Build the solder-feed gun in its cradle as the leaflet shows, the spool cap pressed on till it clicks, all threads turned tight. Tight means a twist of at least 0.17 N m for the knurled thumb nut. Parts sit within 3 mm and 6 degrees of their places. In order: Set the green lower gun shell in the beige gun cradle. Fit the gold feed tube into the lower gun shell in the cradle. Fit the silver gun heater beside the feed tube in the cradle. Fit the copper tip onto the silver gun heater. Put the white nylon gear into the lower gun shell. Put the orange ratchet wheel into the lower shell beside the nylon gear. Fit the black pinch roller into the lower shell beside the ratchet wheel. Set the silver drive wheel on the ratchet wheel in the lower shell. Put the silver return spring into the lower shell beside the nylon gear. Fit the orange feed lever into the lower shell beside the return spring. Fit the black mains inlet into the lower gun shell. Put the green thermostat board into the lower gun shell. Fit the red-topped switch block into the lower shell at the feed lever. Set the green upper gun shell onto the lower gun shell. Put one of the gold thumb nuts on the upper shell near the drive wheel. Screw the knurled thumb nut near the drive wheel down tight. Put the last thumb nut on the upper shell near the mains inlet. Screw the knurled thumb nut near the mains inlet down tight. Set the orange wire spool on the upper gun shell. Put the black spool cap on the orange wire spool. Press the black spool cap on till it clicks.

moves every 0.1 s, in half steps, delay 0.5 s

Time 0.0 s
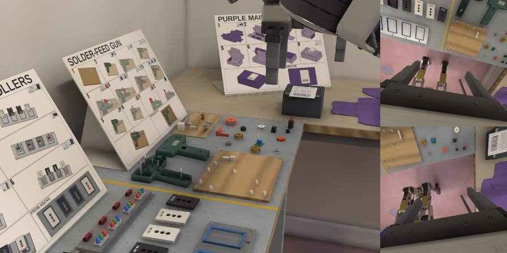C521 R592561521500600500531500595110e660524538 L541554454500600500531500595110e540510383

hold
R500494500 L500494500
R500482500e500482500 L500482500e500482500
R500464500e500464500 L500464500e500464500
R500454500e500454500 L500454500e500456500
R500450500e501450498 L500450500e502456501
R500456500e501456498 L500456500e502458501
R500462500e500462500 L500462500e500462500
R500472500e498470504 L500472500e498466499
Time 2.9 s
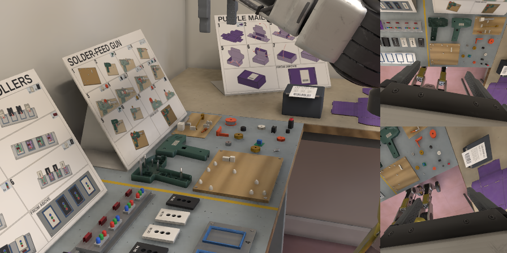C521 R581545548500600500554500584110e651508546 L514539496500600500554500584110e495494428

hold
hold
R499500502
hold
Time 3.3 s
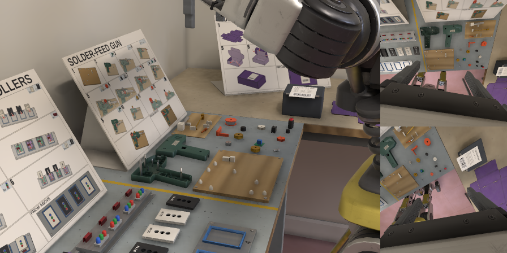C521 R580545553500600500559500581110e650508548 L511539505500600500558500581110e488494437

L500500500
hold
hold
hold
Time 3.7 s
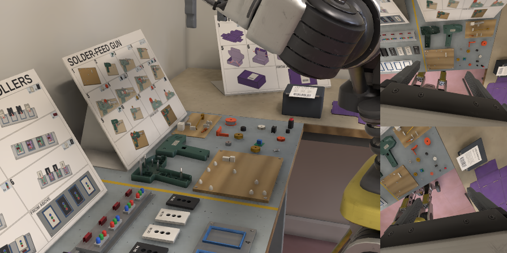C521 R580544552500600500558500581110e650508548 L511538504500600500558500581110e488494437

R500516500500516500460e503504499 L483514485500498500460
R500534500500532500460e507500494 L464528468500498500460
R498548499500538500462e508508497 L447542453500498500460
R500558500500538500500e506518501 L436550444500496500483
R500566500500536500500 L433554440
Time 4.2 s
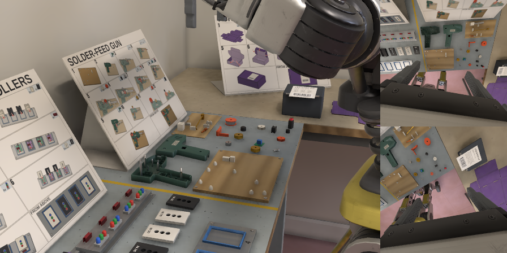C521 R580544553500600500558500581110e650508548 L511538504500600500558500581110e488494437

R500568500500536500500 L431556439500498500500
R499568497500538500500 L431556439500496500500
R495568496500538500500e497518507 L433556440
R487566490500536500500 L433556440498498499500
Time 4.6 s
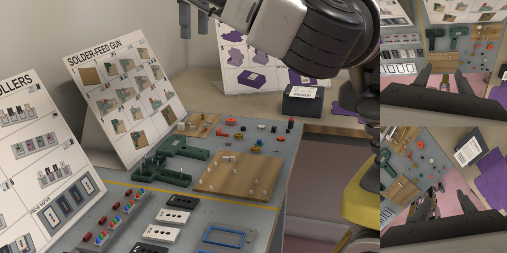C521 R580555553500600500578500563052e651510547 L500547495500600500556500583052e480499426

R475560482500536500500 L433558440497496501500e486528434
R465554475500538500500 L433560440499496502500e491526439
R460548473500538500500 L435558441500498500500
R455540468502538501500 L434560443500498500500
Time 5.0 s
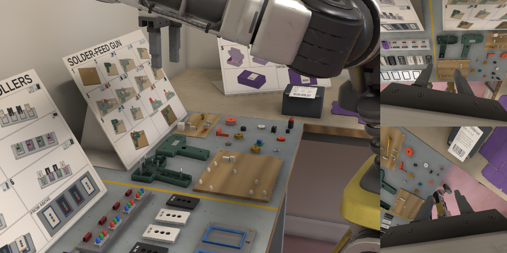C521 R580570552500600500592500538052e651512548 L485559481500600501555499584052e472507410

R452534465502538501500e437594508 L434560443500496500500
R449528463500538500500e431558510 L436562444500496500500
R447526462500538500500e433540511 L438566445
R447524462500536500500e434530509 L442570449499496502500
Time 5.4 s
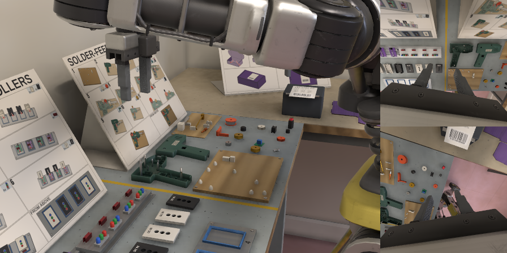C521 R573582547500600499599500511052e644536553 L471572468500600500553500585052e470514396

R448522460500536500500e435524507 L450570455
R448518460500538500500e433516506 L469562472500498500500
R446518459500538500500e433510506 L487548490
R445516461499538502500e432506504 L496526498
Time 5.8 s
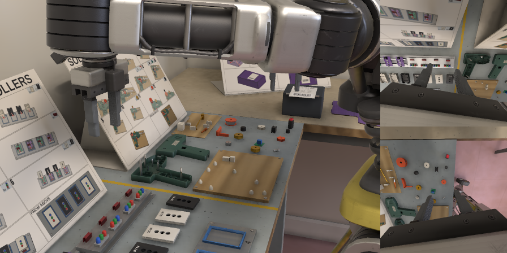C521 R561589539500600500598500482052e629552555 L456587455500600500551500586052e470521385

R445514461499538502500e433502502 L500508500
R446512459500538500500e432496499
R446512459500538500500e431492497
R444512459499538502500e433494493
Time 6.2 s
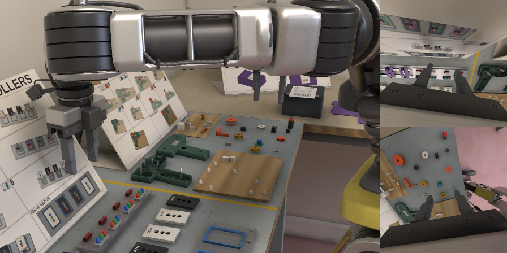C521 R550594530501600500589500455052e614556557 L449600449500600500549500587052e470526383

R444512459499538502500e434504485
R444510459500536500500e433502482
R444510459500536500500e435500479
R443510460499538502500
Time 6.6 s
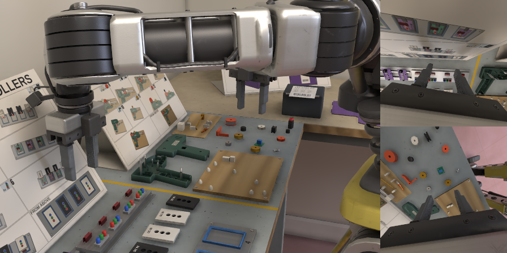C521 R537597521501600500573500431052e598555557 L449601449500600500549500587052e470527383

R445508461499538502500
R446508459500538500500
R444510459500536500500
R444510459499536502500
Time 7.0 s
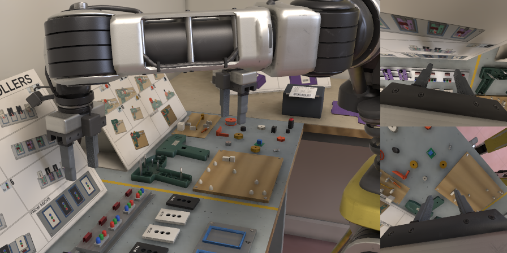C521 R525599512501600500550500414052e583556553 L449601449500600500549500587052e470527383

R446510459499538502500
R446510459500538500500
R444510459500536500500
R444510459502536501500
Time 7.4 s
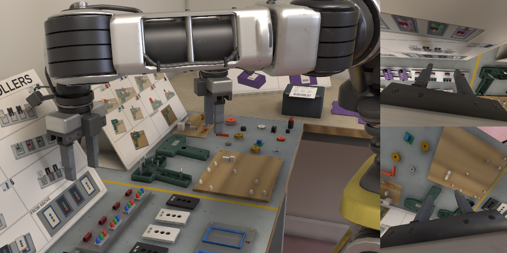C521 R512601503501600500523500403052e570558544 L449601449500600500549500587052e470527383

R447512462501538503500
R452514466499538502500
R459518470500536500500
R473518478500536500500
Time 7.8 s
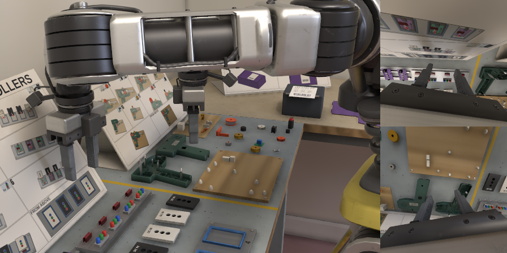C521 R500604494501600500495500400052e559560534 L449601449500600500549500587052e470527383

R485518489499534502500
R493510497499520502500
R498504499
hold
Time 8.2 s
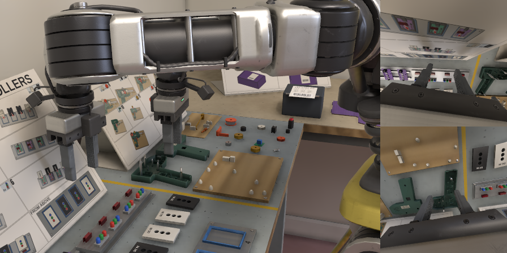C521 R490607486501600500466500406052e551560523 L449601449500600500549500587052e470527383

R500500500500500500500
hold
hold
R498524499500502500500
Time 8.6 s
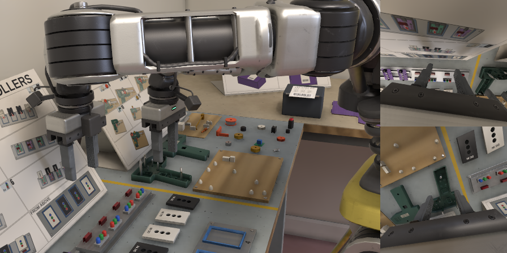C521 R487609485500600500452500412052e550561520 L449601449500600500549500587052e470527383

R499548497
R499552497
R500540500
R500530500
R500522500
R500512500
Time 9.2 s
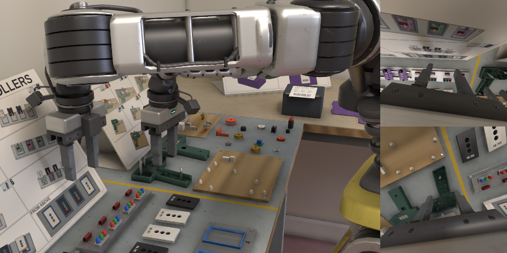C521 R487615485500600500451500413052e551563519 L449601449500600500549500587052e470527383

hold
hold
R501500498500500500478
hold
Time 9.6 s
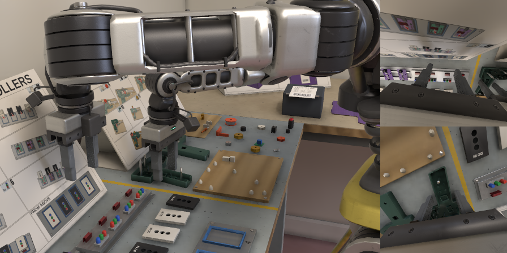C521 R487622485500600500451500413052e551565518 L449601449500600500549500587052e470527383

R500500500
hold
hold
hold
R503474499
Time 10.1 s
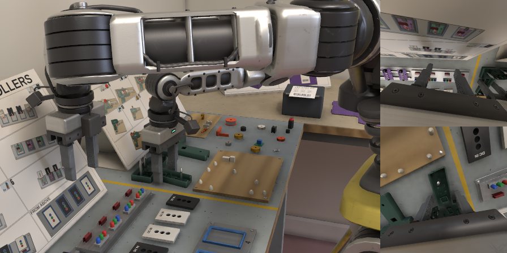C521 R487622484500600500451500413036e551565517 L449601449500600500549500587052e470527383

R513450495
R550452488e522510528
R585466478
R603482473500500500500
R607494470e542514542
R607506470e535498543
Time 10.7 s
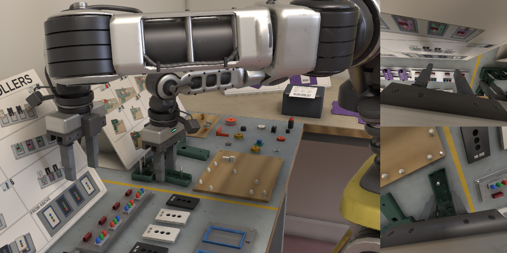C521 R488618484500600500451500413036e551564519 L449601449500600500549500587052e470527383

R600514474e531498537
R578520479e528510520
R551524486e523516508
R526518492
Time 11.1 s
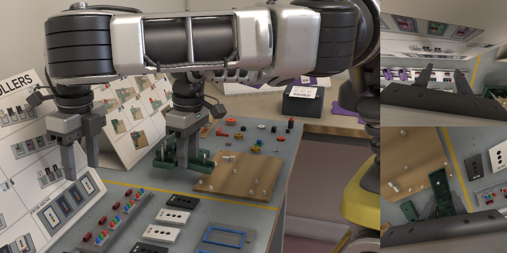C521 R506612479499600500451499413036e561569528 L449601449500600500549500587052e470527383

hold
hold
hold
R500500500499500502500
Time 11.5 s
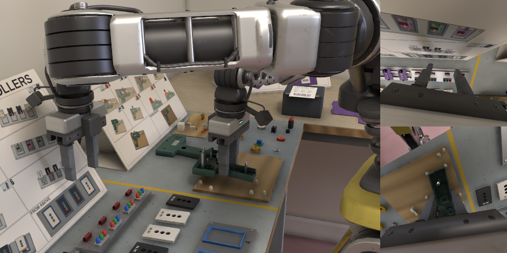C521 R525615474499600500451499413036e567570533 L449601449500600500549500587052e470527383

hold
hold
R500502500
R500504500
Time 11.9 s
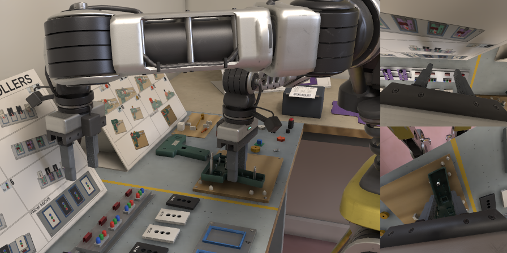C521 R527617474500600500451500413036e567571533 L449601449500600500549500587052e470527383

R500510500
R499516502
R499516502
R500512500
hold
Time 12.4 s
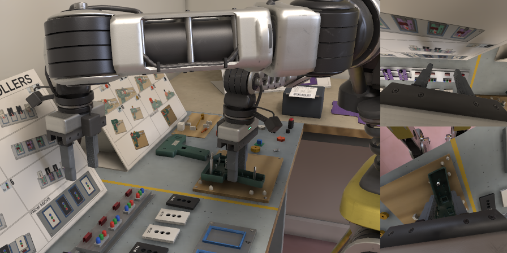C521 R527617473499600499451499413036e568571533 L449601449500600500549500587052e470527383

hold
R500502500500500500510
R500502500500500500505
hold
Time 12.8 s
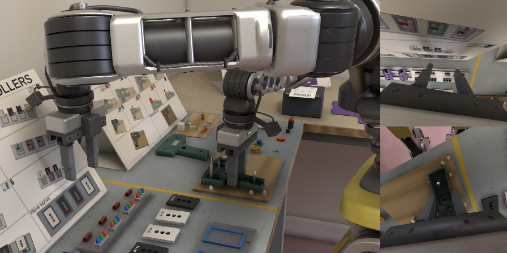C521 R527620474499600499451499413036e569572533 L449601449500600500549500587052e470527383

hold
hold
hold
R500470500
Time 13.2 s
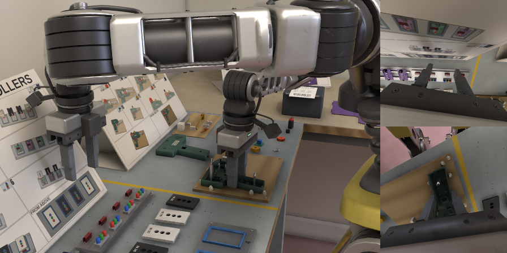C521 R527620474499600499451499413046e568572533 L449601449500600500549500587052e470527383

R499444506502502501500
R493442539501516503500e495456535
R488452574501530503500e516450556
R484464596501536503500
R484478605502538501480
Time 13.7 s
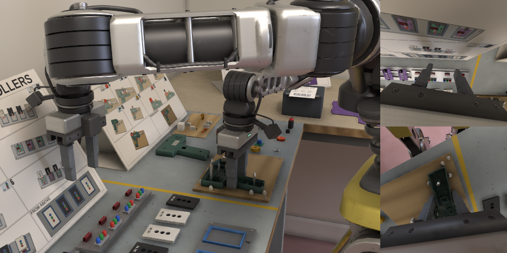C521 R527618474499600499451499413041e568571533 L449601449500600500549500587052e470527383

R483488609502538501500
R483492609504538502500
R485494608504538502500
R485496608504538502500
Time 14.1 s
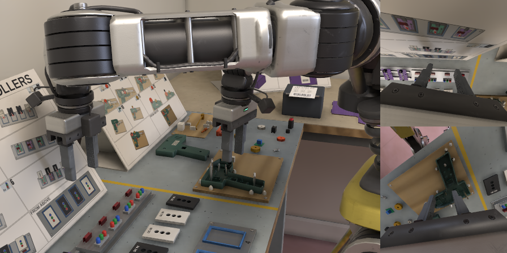C521 R524607488497600501435499424041e571563543 L449601449500600500549500587052e470527383

R483498609504538502500
R483498609504538502500
R485500608504538500500
R485502608504536500500
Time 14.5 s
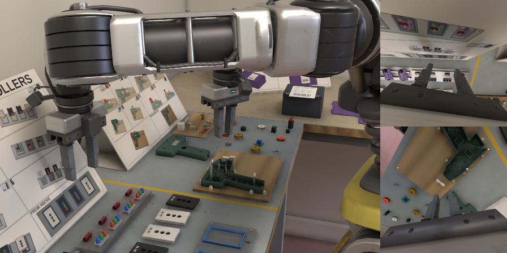C521 R521605512497600503416499446021e581558551 L449601449500600500549500587052e470527383

R484504610504536502500
R485506608504538502500
R483508607504538500500
R483512607504538500500
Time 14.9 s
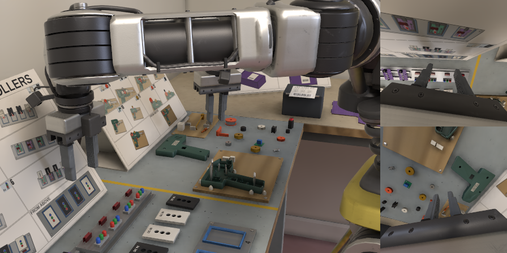C521 R517605536498600507404500473021e587555554 L449601449500600500549500587052e470527383

R485520603504538500500
R486526593504536500500
R490536559504524500500
R495540524503514499500
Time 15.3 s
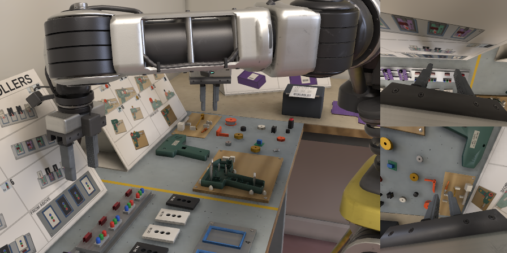C521 R514606560500600509400500501021e586553555 L449601449500600500549500587052e470527383

R499528506
hold
hold
hold
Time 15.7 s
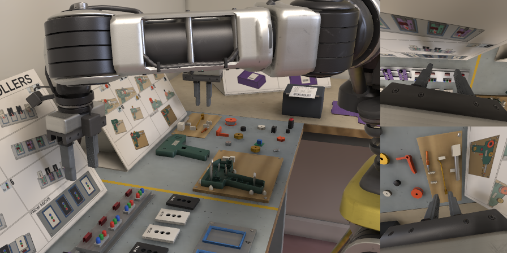C521 R512612579503599511404500527021e579552552 L449601449500600500549500587052e470527383

hold
R499510502499500502500
R499518502497498503500
R498518499
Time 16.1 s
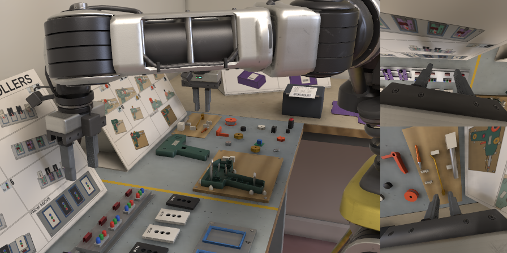C521 R511615580504599512404500529021e577553551 L449601449500600500549500587052e470527383

R498514499
R500510500
hold
hold
R500500500500500500478
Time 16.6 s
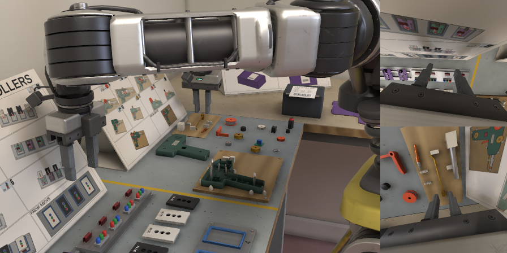C521 R511618580503599510404500528021e577554551 L449601449500600500549500587052e470527383

hold
hold
hold
hold
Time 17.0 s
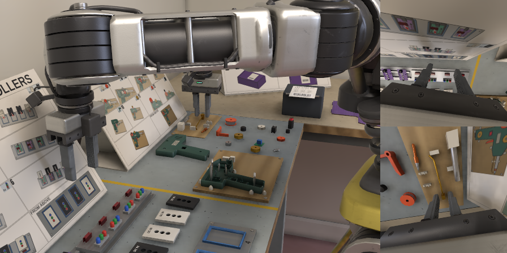C521 R511619580503599510404500528021e577554551 L449601449500600500549500587052e470527383

hold
R498474499500498500500
R499452497500494500500
R502450490500482500500
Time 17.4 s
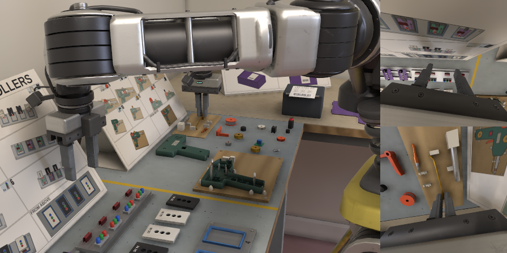C521 R511619580503599510404500528007e577554551 L449601449500600500549500587052e470527383

R503462479498468499500
R503472470498462499500
R503480464498462499500
R505484460498462499500
R506486459497462501500
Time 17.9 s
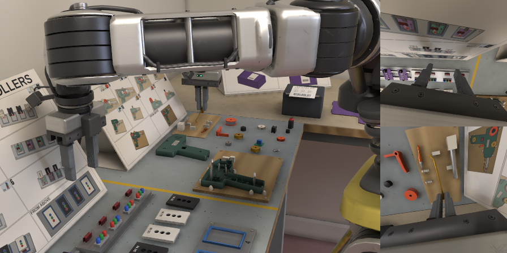C521 R511612579502599510402499522007e579552553 L449601449500600500549500587052e470527383

R507490457498464499500
R507492457498464499500
R507492457498462499500
R505492456498462499500
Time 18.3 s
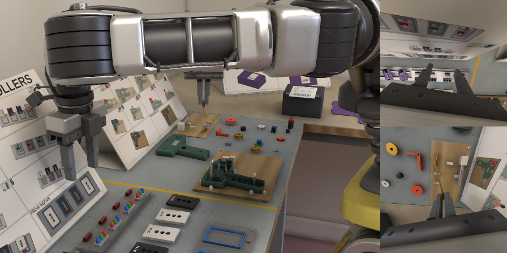C521 R512606572499600510400500492007e584551555 L449601449500600500549500587052e470527383

R504494458498462499500
R506496459498462499500
R507498457498462499500
R506496454498462499500
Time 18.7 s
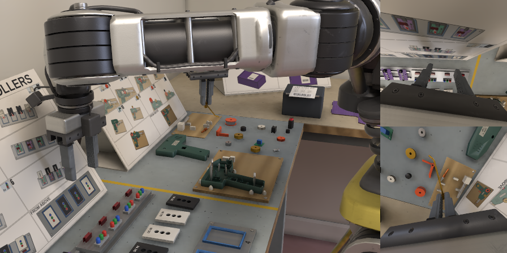C521 R514604562497600508407500464007e587551556 L449601449500600500549500587052e470527383

R505496456498462499500
R506498459498462499500
R507498457498464499500
R508498455499464497500
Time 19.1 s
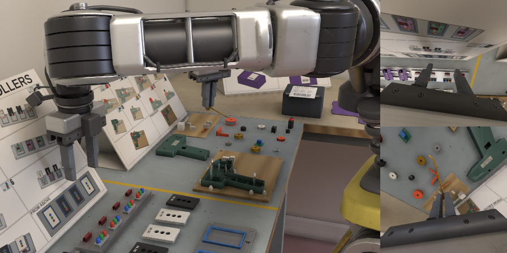C521 R515603553495600506421500439007e589551557 L449601449500600500549500587052e470527383

R507500457499462497500
R505500456500462500500
R505500456500462500500
R507502457499462497500
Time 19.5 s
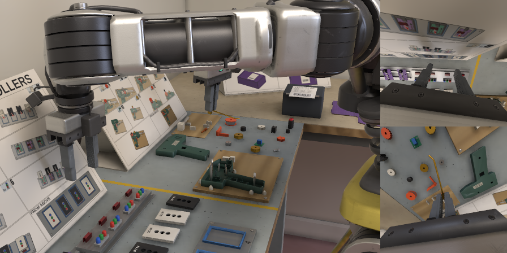C521 R516603543494600503442499418007e590551557 L449601449500600500549500587052e470527383

R507502457499462497500
R507502457498462499500
R507502457500464500500
R507504457500464500500
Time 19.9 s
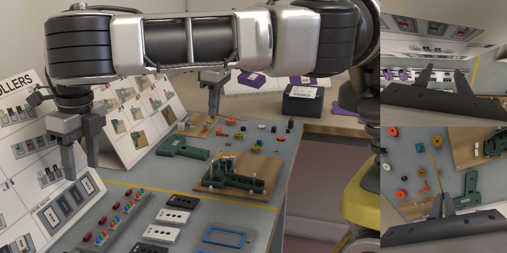C521 R518603533495600502468500405007e588551556 L449601449500600500549500587052e470527383

R507504457501462498500
R507504457499462497500
R507506457499462497500
R506508459500462500500
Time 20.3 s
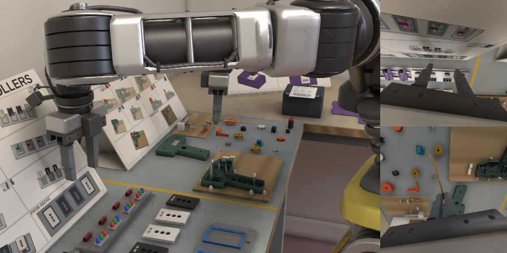C521 R519603523496600500497500400007e586552555 L449601449500600500549500587052e470527383

R506508459500462500500
R507508457501464498500
R506510459501464498500
R506510459500462500500
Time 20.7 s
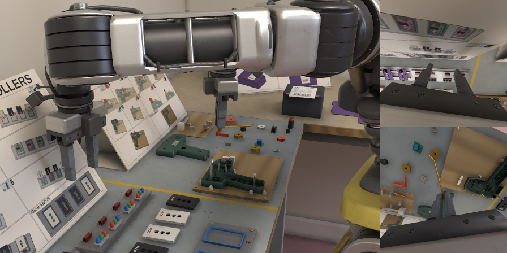C521 R521604514497600499526500403007e583553554 L449601449500600500549500587052e470527383

R508514460500462500500
R507516461501462498500
R504518467501462498500
R504520473501462498500
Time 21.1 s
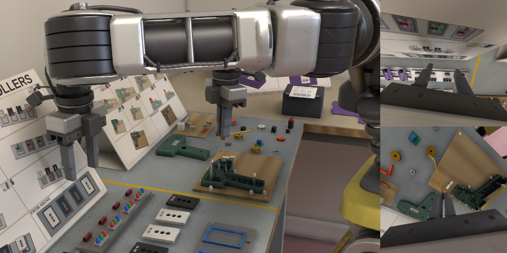C521 R522606505498600499552500415007e578554551 L449601449500600500549500587052e470527383

R505520480500462500500
R504518486500464500500
R502516492500464500500
R500514496503464499500
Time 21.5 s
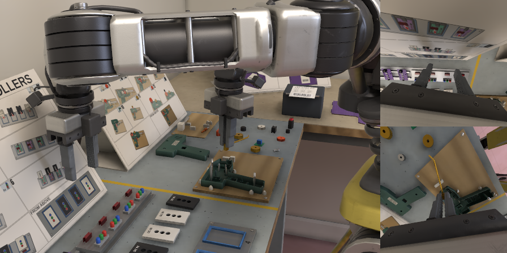C521 R523610496499600499575500434007e574555549 L449601449500600500549500587052e470527383

R498506499502478501500
R500502500500494500500
hold
hold
